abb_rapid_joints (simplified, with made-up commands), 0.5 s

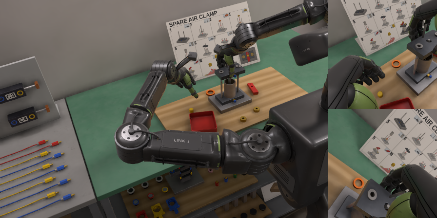R joints 125 11 -114 93 86 -65 82, 524 18 176, 1 -1 -100, 100 3 1, 52, tips 16 14 125, 21 80 125, 4 80 126, -12 80 122, -28 76 109. L joints 108 65 -96 108 105 -53 35, 480 184 179, -15 -45 -88, -96 29 1, 64, tips 14 -7 125, 21 -86 125, 4 -87 126, -12 -87 121, -27 -89 109. Torso joints 365. Base. Camera -442 588 910, 75 -22 -63, -38 -92 -12
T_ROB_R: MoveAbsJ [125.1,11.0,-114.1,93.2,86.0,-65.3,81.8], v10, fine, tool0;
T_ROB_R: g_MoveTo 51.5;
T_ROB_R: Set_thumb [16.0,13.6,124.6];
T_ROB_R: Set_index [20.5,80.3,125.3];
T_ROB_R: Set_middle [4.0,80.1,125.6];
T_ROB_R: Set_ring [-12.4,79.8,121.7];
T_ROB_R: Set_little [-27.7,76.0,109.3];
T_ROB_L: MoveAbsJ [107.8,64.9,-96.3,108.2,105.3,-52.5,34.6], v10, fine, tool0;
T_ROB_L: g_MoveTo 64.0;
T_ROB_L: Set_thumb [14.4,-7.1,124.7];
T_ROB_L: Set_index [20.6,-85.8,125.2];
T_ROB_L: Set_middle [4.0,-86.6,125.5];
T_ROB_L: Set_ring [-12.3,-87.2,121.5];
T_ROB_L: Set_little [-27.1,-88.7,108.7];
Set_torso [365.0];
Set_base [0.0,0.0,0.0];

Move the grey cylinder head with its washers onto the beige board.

T_ROB_R: MoveAbsJ [130.5,17.9,-113.2,99.9,89.0,-67.1,79.8], v150, fine, tool0;
T_ROB_R: g_MoveTo 36.6;
T_ROB_R: Set_thumb [17.0,56.6,110.6];
T_ROB_R: Set_index [20.0,55.3,120.3];
T_ROB_R: Set_middle [3.9,66.4,122.4];
T_ROB_R: Set_ring [-12.3,74.3,121.1];
T_ROB_R: Set_little [-27.7,75.8,109.3];
T_ROB_L: MoveAbsJ [108.2,64.5,-96.6,108.9,103.7,-52.2,36.5], v10, fine, tool0;
T_ROB_L: g_MoveTo 64.4;
T_ROB_L: Set_thumb [14.6,-6.8,124.7];
T_ROB_L: Set_index [20.6,-86.0,125.6];
T_ROB_L: Set_middle [4.0,-86.8,125.5];
T_ROB_L: Set_ring [-12.3,-86.9,121.5];
T_ROB_L: Set_little [-27.1,-88.6,108.7];
Set_base [0.1,0.1,0.0];
